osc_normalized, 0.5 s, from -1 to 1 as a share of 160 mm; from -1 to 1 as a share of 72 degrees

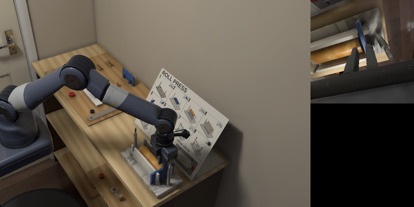R 433 -486 107, 0 0 -100, -6 -100 0, 17. Base. Camera -165 -1126 1122, 50 59 -63, 78 -62 4

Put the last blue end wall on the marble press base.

[0.261, 0.590, 0.222, 0.002, 0.003, -0.190, 0.69, 0.000, 0.000, 0.000]
